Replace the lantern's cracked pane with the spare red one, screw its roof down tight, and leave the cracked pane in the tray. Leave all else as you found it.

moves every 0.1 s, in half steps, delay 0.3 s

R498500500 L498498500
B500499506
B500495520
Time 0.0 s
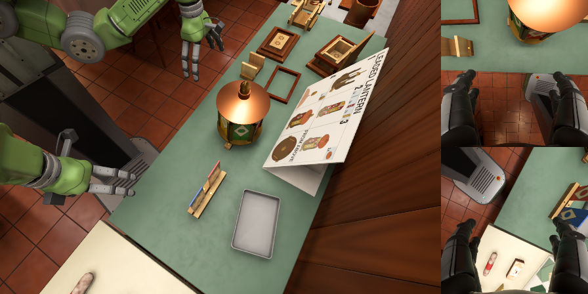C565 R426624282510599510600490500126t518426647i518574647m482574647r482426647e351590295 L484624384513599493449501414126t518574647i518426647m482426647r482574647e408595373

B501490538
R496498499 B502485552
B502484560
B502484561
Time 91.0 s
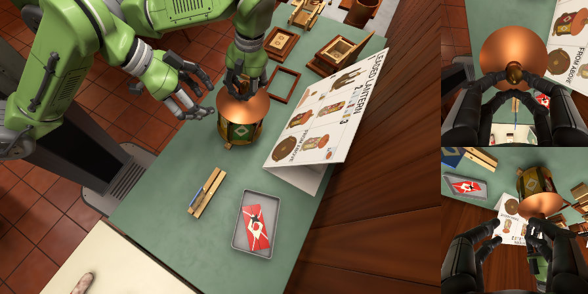C565 R487599325564577503497500600047t518468647i518532646m482531647r482469647e386594302 L511615345500600499585500447019t519517646i518482646m482494645r482503646e438569363

Re504500501 L494494501502514500500e504508499
L494494501502512498500
L494494501500514498500i501542474
L496498499500500500500
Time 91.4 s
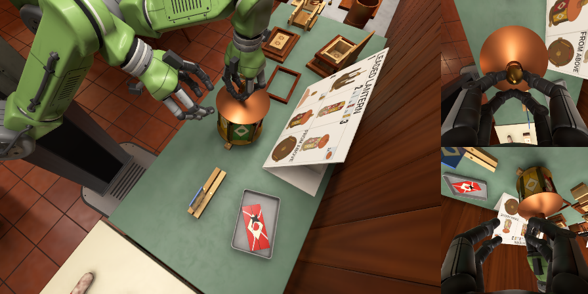C565 R487599325564577503497500600047t518468647i518532646m482531647r482469647e386594302 L511615345500600500575500434019t519517646i518482646m482494645r482503646e437570364

Li501542474
Li501542474
Li502542474
Li502542474
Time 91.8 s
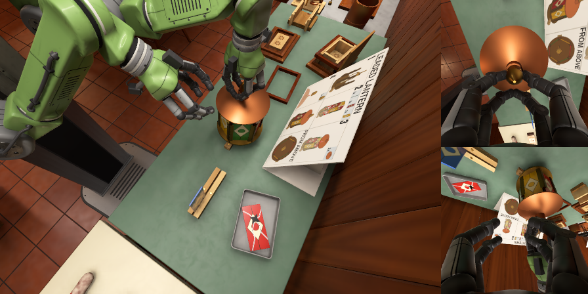C565 R487598325564577503497500600047t518468647i518532646m482531647r482469647e386594302 L511615345500600500574500433019t519517645i518482646m482494645r482503646e437570364

Li502542474
L494496501500510500500i502542474
L493496503502524500500i502542474
L491496506502534498500i502541474e496502503
L491494506500536498500i502542474e496504503
L493494505500528500500i502542474e498500502
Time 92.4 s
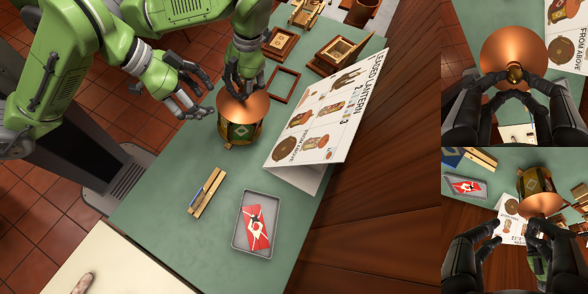C565 R487599325564577503497500600047t518468647i518532646m482531647r482469647e386594302 L510615345500600500571500429019t520517646i518482646m482494645r482503646e437570364

Li502541474e502496500
Li502542474
Li503542474
L496498499500500500500i503542474
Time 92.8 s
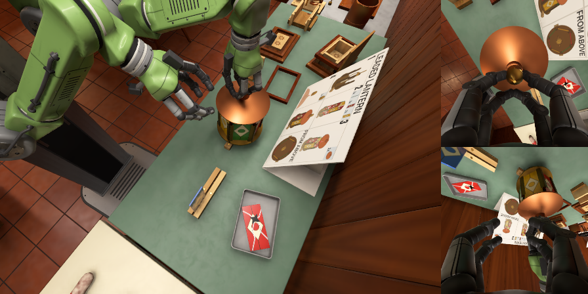C565 R487598325564577503497499600047t518468647i518532646m482531647r482469647e386594302 L510615346500600500555500416019t520517646i518482646m482494645r482503646e436570364

Lt498469483i503541474
Li503542474
Li503542474
Li503542474
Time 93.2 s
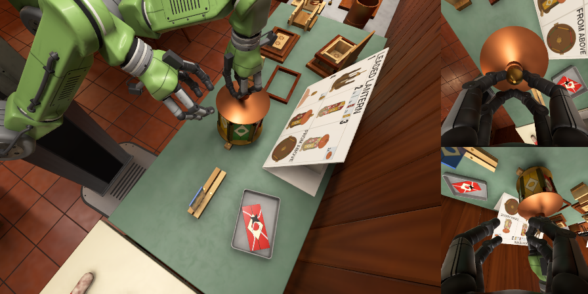C565 R487598325564577503497500600047t518468647i518532646m482531647r482469647e386594302 L510615346500600500555500417019t520517646i518482646m482494645r482503646e437570364

L496498499500500500500i503542474
hold
Lm500538469r500460466
Lr500461466
Lt499479490i500530485m500526482r500473480
L494496501500504498500t500495498i500508498m500504497r500496497
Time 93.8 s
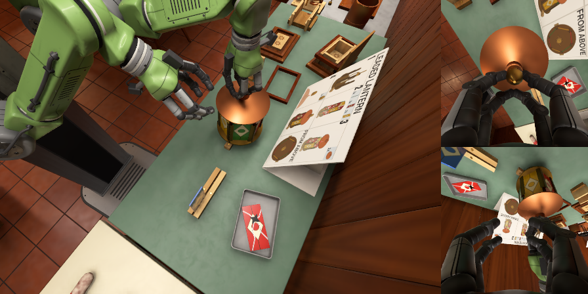C565 R487599325564577503497500600047t518468647i518532646m482531647r482469647e386594302 L510615346500600500556500417019t520517646i518482646m482494645r482503645e437570364

Lt500501500i500499500m500496500r500505501
L496496501502504500500t500501500m500495501r500506501
L496490501502504500500t499501500i500498500m500495501r500506501
L496470501t500501499i500498500m500496500r500504500e504492499
L499450504499498496500t499506499i500493500m500491500r500509500e504486501
L510442519495488487500t499513499i500488500m500481500r500519500
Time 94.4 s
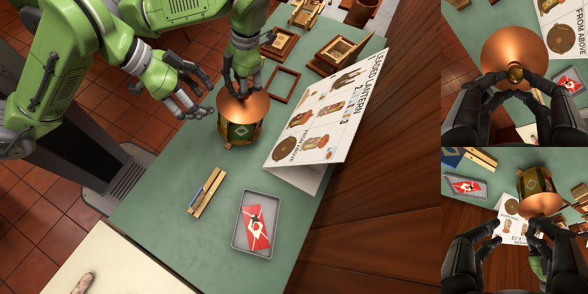C565 R487598325564577503497500600047t518468647i518532646m482531647r482469647e386594302 L510614346500600500554500416025t520521646i518480646m482490645r482508646e436570364

L516440532491480475500t499515501i500486501m500479501r500523501
L514440542487472466500t499508501i500491500
L506438546482466461500t500501501i500497500r500509500
L492438542478464457500t500497500i500501500m500498500
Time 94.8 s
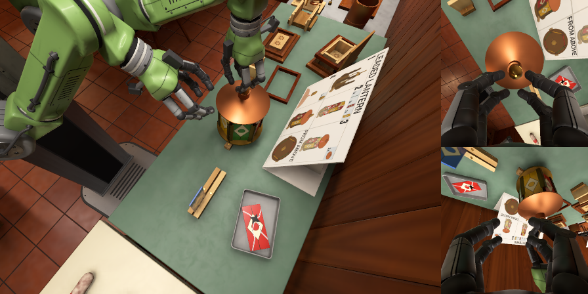C565 R487598325564577503497499600047t518468647i518532646m482531647r482469647e386594302 L512604349507600498558494419043t519530646i518472646m482477646r482521646e435569366

L474438533476464460500
L457440522475466462500
L450442513475470464500
L450456507478478471500m500501500r500499500
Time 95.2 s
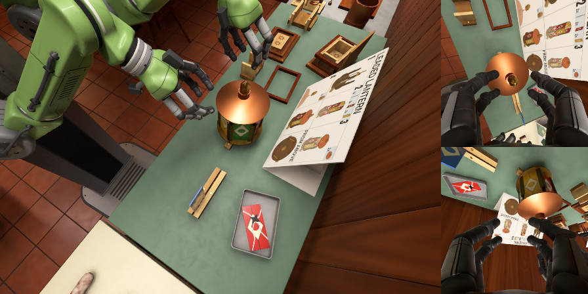C565 R487598325564577503496500600047t518468647i518532646m482531647r482469647e386594302 L513591358537592489570465438051t519534646i518466647m482466646r482534647e425579372

L462470503484486481500
L480484502492492491500
hold
hold
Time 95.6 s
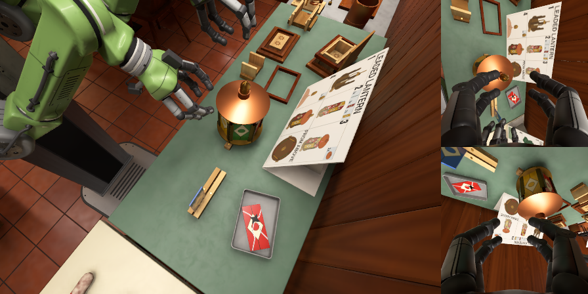C565 R487598325564577503497499600047t518468647i518532646m482531647r482469647e386594302 L504580361561578484569439461050t519533646i518467647m482466646r482534647e413589374

hold
hold
hold
L494500499
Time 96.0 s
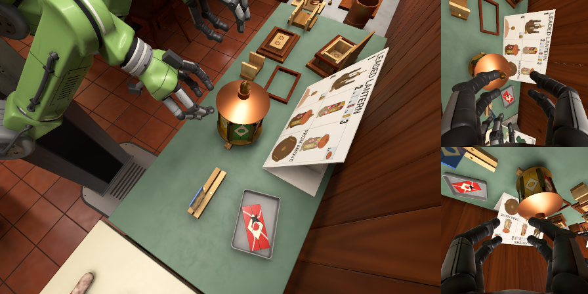C565 R487599325564577503497500600047t518468647i518532646m482531647r482469647e386594302 L503579361562576484568437464050t519533646i518467647m482467646r482533647e413589374

hold
L498500498
hold
hold
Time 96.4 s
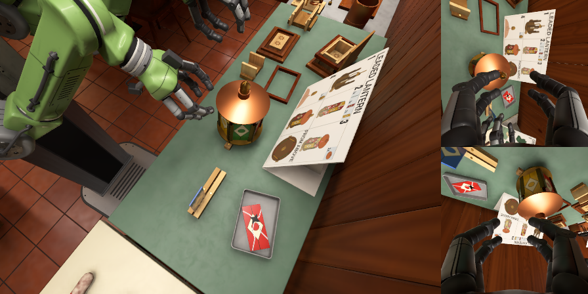C565 R487598325564577503497500600047t518468647i518532646m482531647r482469647e386594302 L503579361562577484568437463050t519533646i518467647m482467646r482533647e413589374

hold
hold
hold
hold
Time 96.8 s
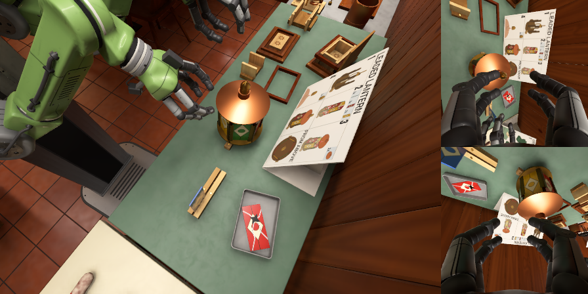C565 R487599325564577503497500600047t518468647i518532646m482531647r482469647e386594302 L503580361562577484568437463050t519533646i518467647m482467646r482533647e413589374

hold
hold
hold
hold
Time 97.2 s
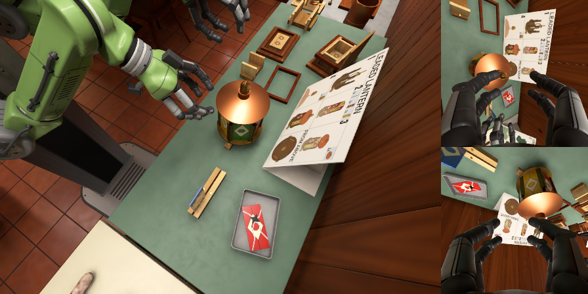C565 R487598325564577503497500600047t518468647i518532646m482531647r482469647e386594302 L503579361562577484568437463050t519533646i518467647m482467646r482533647e413589374

hold
hold
hold
hold
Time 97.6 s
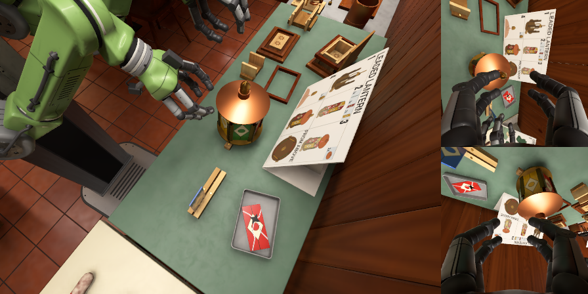C565 R487598325564577503497500600047t518468647i518532646m482531647r482469647e386594302 L503580361562577484568437463050t519533646i518467647m482467646r482533647e413589374

done
